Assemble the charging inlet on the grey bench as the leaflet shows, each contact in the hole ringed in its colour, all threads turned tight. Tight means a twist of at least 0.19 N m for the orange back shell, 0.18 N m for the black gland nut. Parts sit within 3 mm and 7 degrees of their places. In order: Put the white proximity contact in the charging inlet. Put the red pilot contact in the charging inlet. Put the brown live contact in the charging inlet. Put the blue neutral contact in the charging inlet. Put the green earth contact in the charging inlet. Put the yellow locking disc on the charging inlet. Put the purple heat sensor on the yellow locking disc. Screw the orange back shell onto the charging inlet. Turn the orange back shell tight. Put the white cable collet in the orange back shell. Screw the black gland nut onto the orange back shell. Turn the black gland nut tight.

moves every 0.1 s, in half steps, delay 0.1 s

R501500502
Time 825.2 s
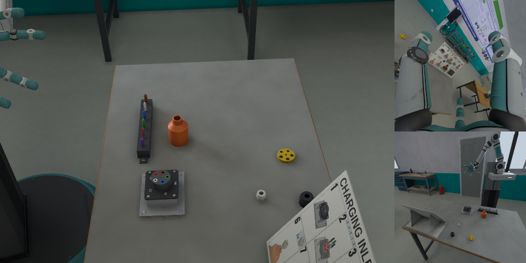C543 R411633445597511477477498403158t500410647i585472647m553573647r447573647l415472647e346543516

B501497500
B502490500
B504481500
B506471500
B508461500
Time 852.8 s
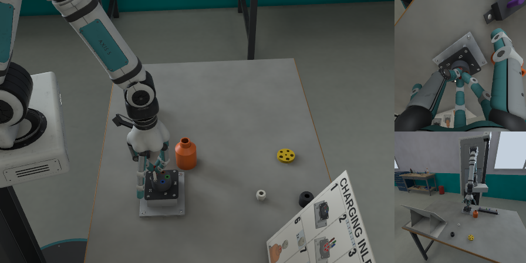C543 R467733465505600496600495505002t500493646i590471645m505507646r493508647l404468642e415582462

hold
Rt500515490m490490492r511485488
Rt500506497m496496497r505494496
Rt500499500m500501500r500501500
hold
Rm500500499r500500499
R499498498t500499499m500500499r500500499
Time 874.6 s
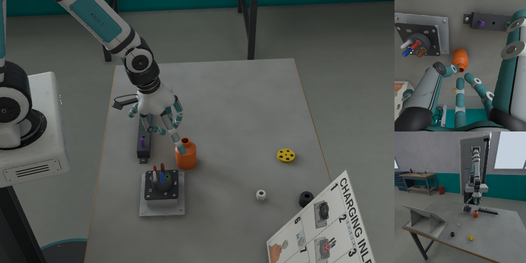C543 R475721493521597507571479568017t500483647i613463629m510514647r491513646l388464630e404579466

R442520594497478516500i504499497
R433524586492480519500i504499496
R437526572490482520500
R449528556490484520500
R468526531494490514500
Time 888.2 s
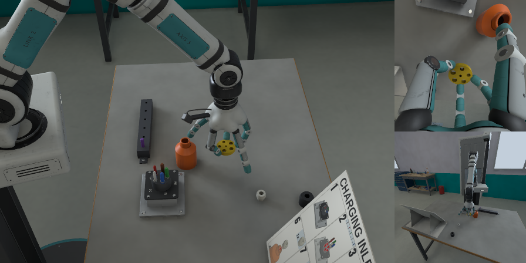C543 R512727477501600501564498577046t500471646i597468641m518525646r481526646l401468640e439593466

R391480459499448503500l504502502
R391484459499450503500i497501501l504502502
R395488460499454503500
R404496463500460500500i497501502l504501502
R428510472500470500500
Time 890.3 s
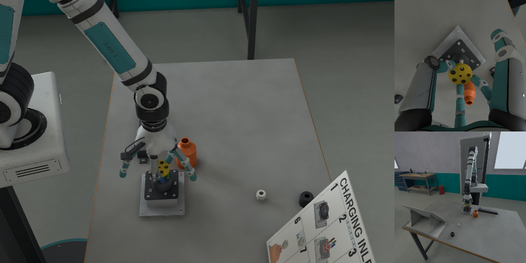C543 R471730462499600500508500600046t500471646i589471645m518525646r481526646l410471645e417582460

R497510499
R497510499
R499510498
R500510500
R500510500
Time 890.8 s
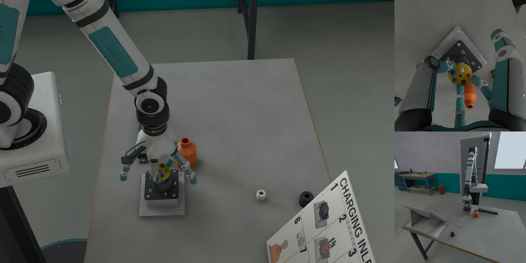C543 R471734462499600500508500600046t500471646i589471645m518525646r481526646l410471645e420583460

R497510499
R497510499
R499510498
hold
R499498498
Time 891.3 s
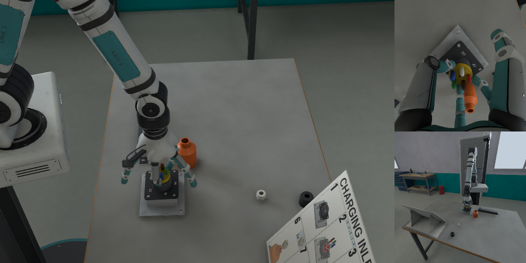C543 R471737462499600500508500600046t500471646i589471645m518525646r482526646l410471645e423584460

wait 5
Rt500511495m494491496r506492496
Rt500505498m497496498r503496498
Rt500499500m500500501r500500501
Rm500501500r500501500
Rm500501500r500501500
Rt500499500m500501500r499501500
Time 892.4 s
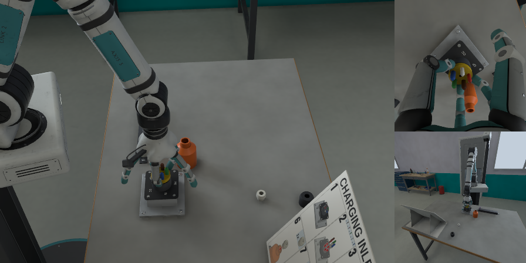C543 R471737462499600500508500600049t500469647i589471645m519527647r481527647l410471645e423584460

R497490499t500498500m501501500r499501500
R498476501t500494500i504499498m503504500r497504500l496499498
R499458504499500498500i514495492r497503500l487496492
R504448511501498497500t500503500i523492485m498497500r501498500l477493484
R511452534500492494500t500509500m495493500r504493500
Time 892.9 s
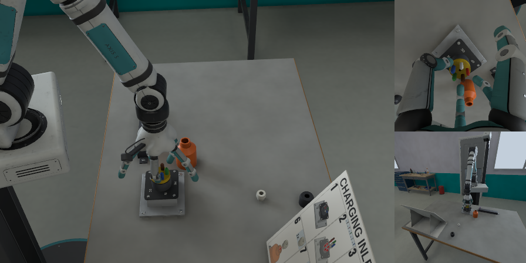C543 R471730463500600500507500600058t500464647i598469641m522530647r478530647l403469641e418582460

R517464560501486491500t500512500m493490500r507491500
R513482582501482491500t500511500m493490500r507490500
R508494592502480493500t500511500m493490500r507490500l499499499
R488504594503480495500t500505500m496495500r503495500
R467510588502480499500t500504499m497495499r504495499
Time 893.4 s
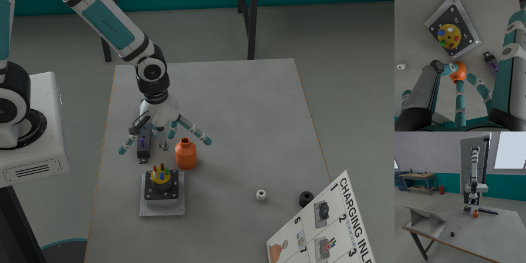C543 R475724480507600501494499600029t500479647i611464631m513519647r486519647l387464629e411580465

R443516577501480504500t500503499
R428522563500482506500t500506497i499500500m496495497r504495497l503501503
R431526547499484509500t500499500i502499498m499499500r500499500l500501500
R443528533499486509500t500502499i501500498m498497499r502498499l501501501
R464524518500492506500t500505498i500501500m497496498r503496498l503501503
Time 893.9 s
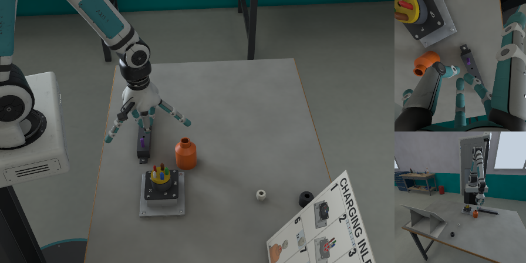C543 R459730500503600500476500597016t500484645i610464632m509513646r490513646l389464630e410581471

R483516505t500508496i495502504m496494496r504494496l506502505
Rt500497502i502499498m502503501r499502501l498499498
R497502497i504498496
R497500497500500500500m503505503r498504503
Rl498499498
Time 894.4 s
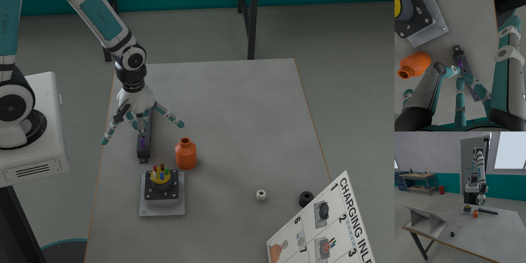C543 R455733502501600500474500597016t500484646i606466635m509513646r491513645l388464630e412582474

hold
R501500497
R501510497
R501524497
R501536497501500502500
R501540497t500502500i507498494m499498500r501498500
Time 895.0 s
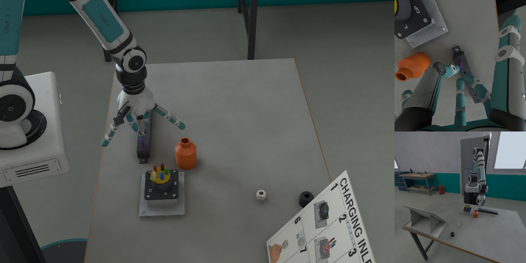C543 R455735502501600500474500596018t500483646i606465635m510514647r490514647l387463629e415583476

R499534496t500505500m497496500r503496500
R499522496m497496500r503496500
R499510498t500505500m497495500r503496500
Rt500505500m496495500r503495500
Rt500500499m497497500r503495500
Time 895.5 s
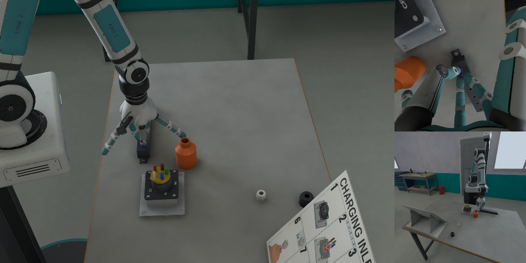C543 R455743502500600500474500596009t500488647i612464630m508510647r493510647l387463629e422587481

Rt500504497m496496497r503496497l501500501
Rt500513492i497501502m492490492r507491492l504501504
Rt500521487i494502505m489486488r511487488l506502505
Rt500521486i494502505m489485487r511486488l506502506
Ri494502505l506502505
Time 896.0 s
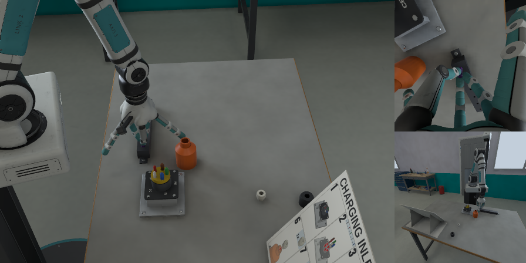C543 R455743502500600500474500596005t500489646i611464631m506508647r494508647l389464631e422587481

R499496496i494502505r511485488l506502505
R499486496i494502505l506502505
R499474496i494502504l506502504
R503454491500502500500i494502504l503501502
R510436480500508500500
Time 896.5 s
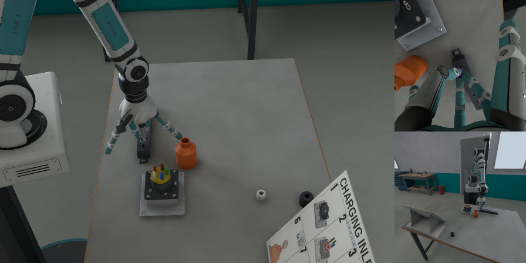C543 R455741501500600500474500596004t500490646i601467639m506508647r494508646l399467639e420585479

R520432456500518500500i495502503l503501502
R529438432500528500500
R535448413500534500500
R537454404500538500500i497501501
R536460401498540501500
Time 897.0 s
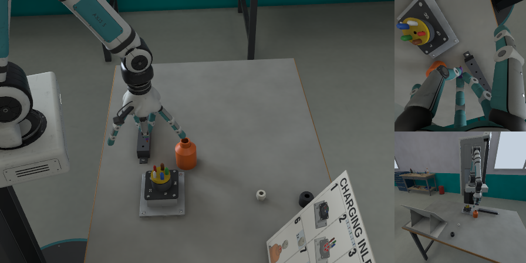C543 R461726491500600501489499599004t500490646i595470643m506508647r494508646l403468642e406579466

R532470404498538501500i497501501
R532488414498534501500i497501501
R528506428498526501500
R517524455498516501500
R508534479497508499500
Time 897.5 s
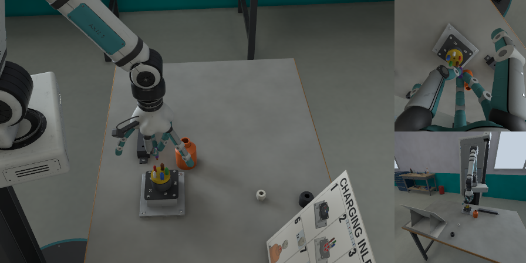C543 R470718466500600501523499597004t500490646i590471644m506508647r494508646l404468642e405579460

R502530493
R499520498
hold
R497502499
hold
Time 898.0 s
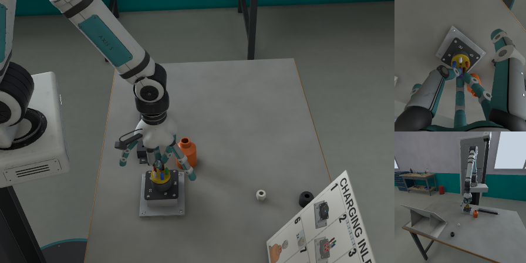C543 R472725462500600500528500596004t500490646i589471645m506508647r494508646l404468642e412580460

hold
R499500498
R497502497502500499500
R496504495503500497500
R497506497r512486488
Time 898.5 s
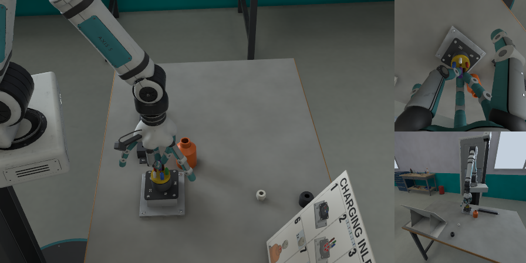C543 R471726462500600501528499596004t500490646i589471645m506508647r494508646l404468642e412580460

R497508499
R497510499
R499508498
R499508498
R500508500
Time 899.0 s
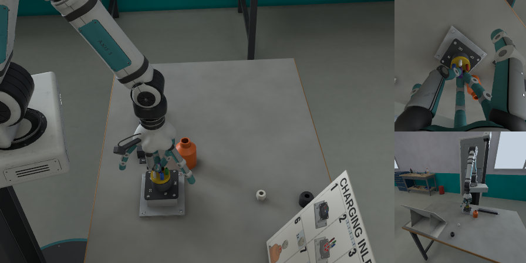C543 R471728462501600501528498596004t500490646i589471645m507508647r494508646l404468642e413581460

R497510499
R499508498
R499504498
hold
hold
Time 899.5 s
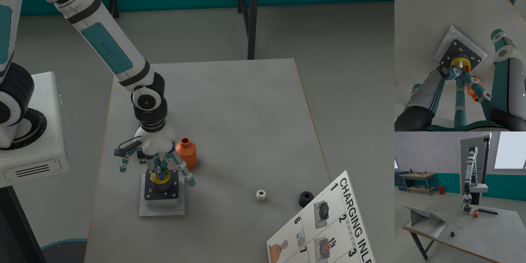C543 R471730462501600501528498596004t500490646i589471645m507508646r494508646l404468642e416582460

R499498498
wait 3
R500500500t500512493m493490493r507491493
R498502501500502500500t500502499m499498499r501498499
Rt500499500m500501500r500501500
R499502498500498500500m500501500
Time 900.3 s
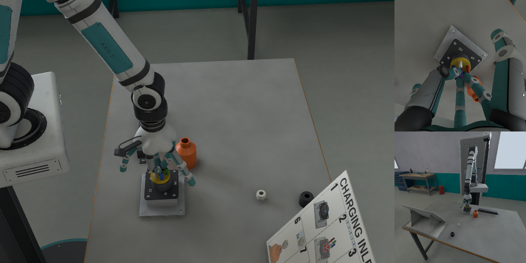C543 R471730462501600501528498596005t500490646i589471645m507509647r494509646l404468642e416582460

Rt500500499m500501500r500501500
R499498498502500499500t500499499m501501499r499501499
R497488499t500497499i502499499m502502499r498502499l499500499
R497476499500500500500t500497500m502502499r498502499
R501462502500494500500i505498497m501502500r498502500l496499497
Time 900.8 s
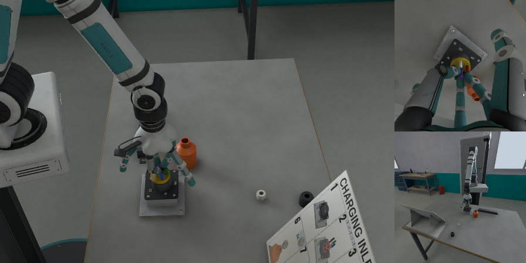C543 R471730462502600502528498596010t500488646i589471645m508510647r493510646l404468642e415581460

R505454509499486498500t500497501i512496493m501503501r498503501l490497493
R510460518499470498500t500494501i513496492m503505501r496505501l488496491
R515474527499454498500t500491501i515495490m505507501r495507501l489496492
R519486534497446499500t500489500i512496492m506509500r494509500l493498494
R520494536497440497500t500489500i508497494m507509500r493509500l496499496
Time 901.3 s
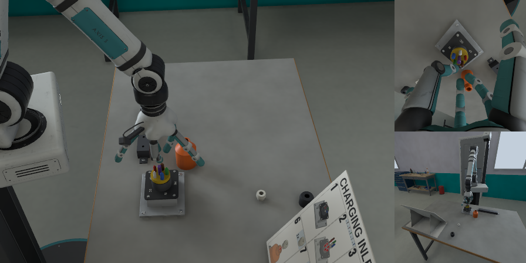C543 R473720466503600502507498600024t500480647i604466636m512516647r488516647l392465633e407579461

R520496538499436496500t500489500i504499497m507510500r493510500l497499497
R520498538499436498500t500489500m507510500r493510500
R521500540498436501500t500489500i501500499m507510500r493510500
R522502541498434501500t500489500m507510500r493510500
R522504541498434501500t500492500i502499498r494507500
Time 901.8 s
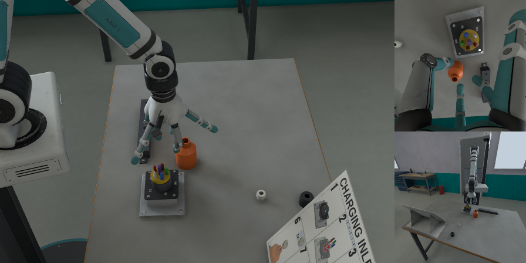C543 R479719476503600501450501586058t500462647i611464631m522530647r479530646l389464631e411580464

R521508540500436500500
R521510540501436502500
R523510539499438503500i501500499
R519514534499446503500
R513518527501458502500
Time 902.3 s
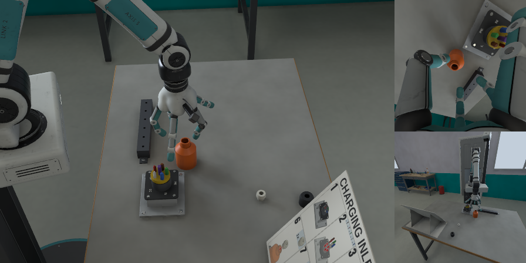C543 R485722488501600500409501541075t500454647i613463629m527537647r473537647l388464630e419583468

R507518515500474500500
R504512505500488500500
R500506500
hold
hold
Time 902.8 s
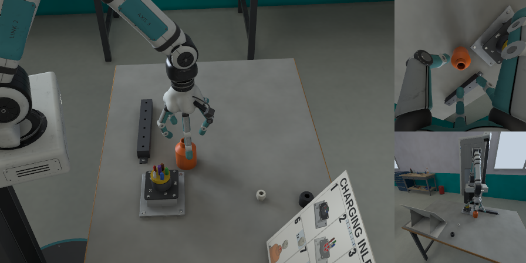C543 R488726492500600500402500520075t500454647i613464629m527537647r473537647l388464630e425586471

hold
hold
R497510497
R494524495
R496536495
R497542497501500497500
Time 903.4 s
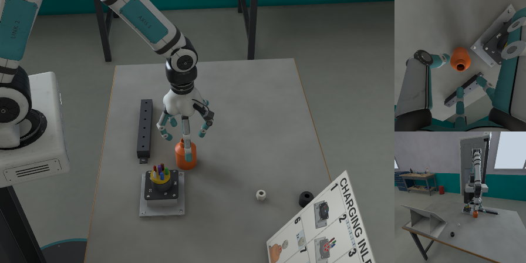C543 R487729492500600500402500520075t500454647i613464629m527537647r473537647l388464630e426587472

R497546499
R497544499
R499542498
R499542498
R499534496
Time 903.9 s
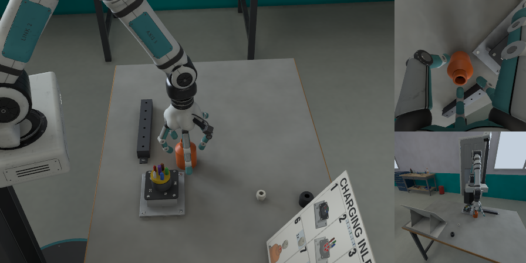C543 R487741492500600500402500520075t500454647i613464629m527537647r473537647l388464630e435592475

R499522498
R497510499
R497502499
hold
hold
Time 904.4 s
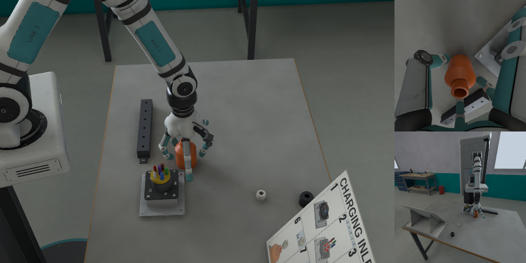C543 R487747492500600500402500520075t500454647i613464629m527537647r473537647l388464630e439595476

Rt500503500m498497500r502498500l499500499
Rt500505500m497496500r503496500
Rt500505500m497496500
Rt500505500m497496500r503496500
Rt500505500m497496500r503496500
Rt500505500m497496500r503496500
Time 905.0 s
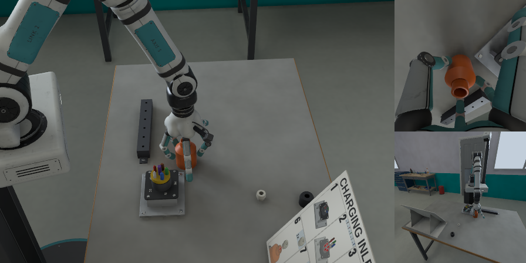C543 R487746492501600500402500520063t500461647i613464629m523532647r476532646l390464631e439595476

Rt500505500m497496500r503496500
R499496498t500499500m497495500r503496500
R499486496t500503499i499500501m498497499r502498499
R496470495t500509497i496501504m496494497r504495498l501500500
R492444488t500515494i494502505m493492495r506493496l503501503
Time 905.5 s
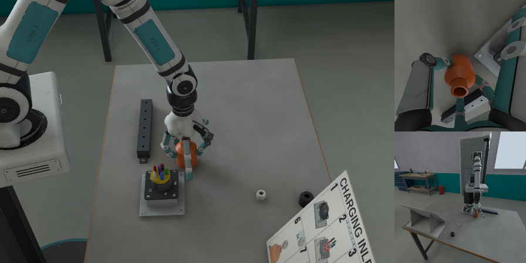C543 R487745492500600500402500520057t500462647i613463629m521528647r478529647l390464632e438594476

R489418478t500515494i493502506m493491495r507492496l506502505
R482402464t500514495i494502505m492490496r507491496l505502504
R474400452i494502505r507490496l505502504
R470408445499502503500i494502505l505502504
R468424439i494502504m493489496
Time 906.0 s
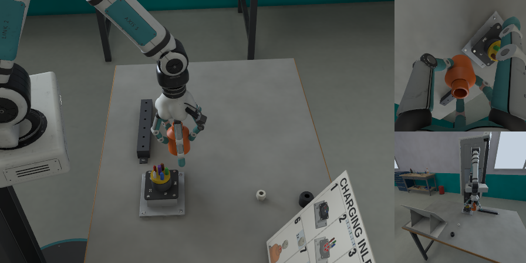C543 R483724485501600501402501520055t500465646i605466636m521529646r479529646l397467638e419583468

R462452426498504501500i497501502l502500501
R457478419500506500500
R462502428501506502500i497501502
R472518444499506503500
R483532468498504501500
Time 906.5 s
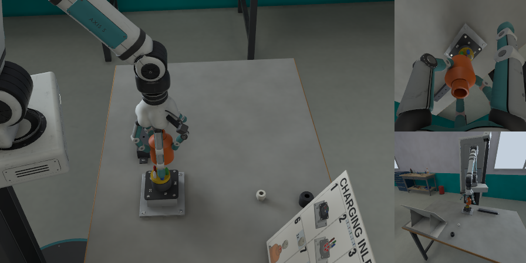C543 R473713466501600501403500524055t500465646i599468640m521529647r479529646l403468642e402578460

R493540485
R499534496
R499522498
R497510499
hold
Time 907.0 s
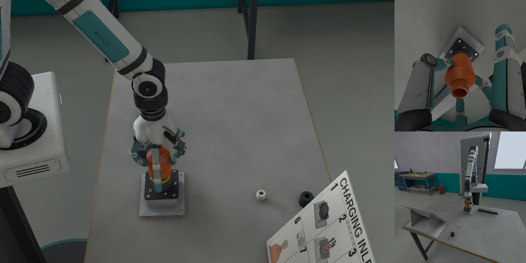C543 R471722462500600500403500526055t500465646i596469642m521529647r479529646l404468642e408580460

hold
hold
R500500500
R500506500
R500510500
R500510500
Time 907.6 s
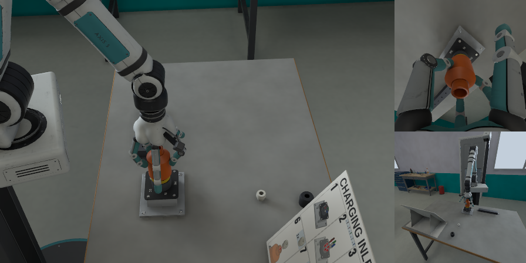C543 R471723462500600500403500526055t500465646i596469642m521529647r479529646l404468642e409580460

R500508500
R499508498
R497510499
R497510499
R499510498
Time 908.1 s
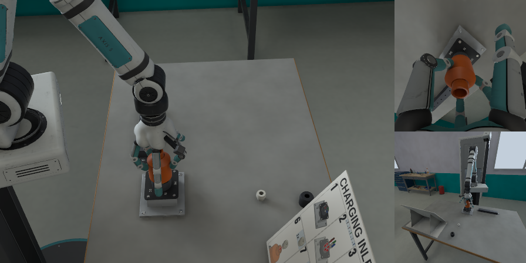C543 R471726462500600500403500526055t500465646i596469642m521529647r479529646l404468642e412581460

R499510498
R499510498
R499510498
R499506498
R500502500
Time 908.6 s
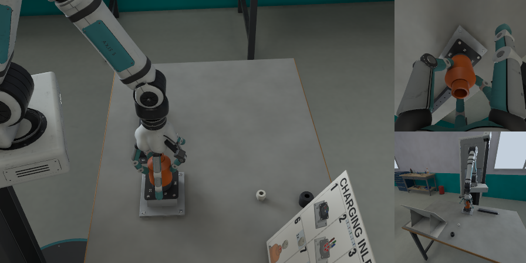C543 R471729462500600500403500526055t500466646i596469642m521529647r479529646l404468642e415582460

hold
hold
R499502498500544500500
R499502498500588500500
R499502498500604500500
R499502498500604500500
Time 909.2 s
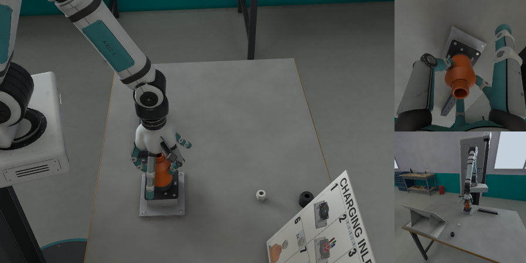C543 R471729462500600500416500555055t500465646i596469642m521529647r479529646l404468642e415582460

R500502500500604500500
R500502500500606500500
R499502498500606500500
R499502498500606500500m491490495l497499498
R499502498500604500500
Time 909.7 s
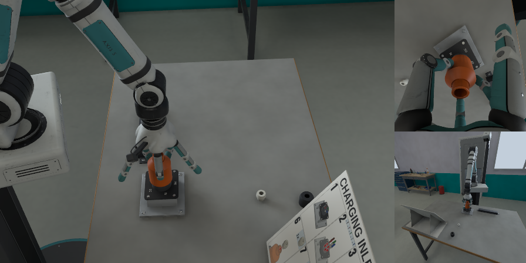C543 R471729462500600500499500600055t500465646i596469642m522529647r479529646l404468642e416582460

R500502500500604500500
R500502500500606500500
R499502498500606500500
R499502498500606500500
R499502498500604500500
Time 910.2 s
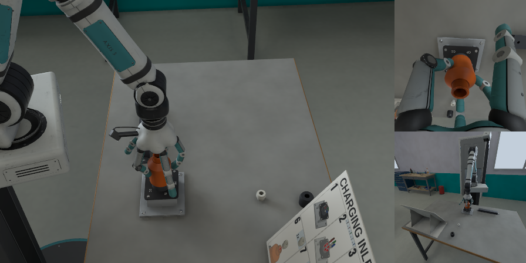C543 R471730462500600499582501557055t500465646i596469642m521529646r479529646l403468642e416582460

R499502498500604500500
R499502498502606499500
R499502498501606497500
R499502498500606500500
R500502500500604500500
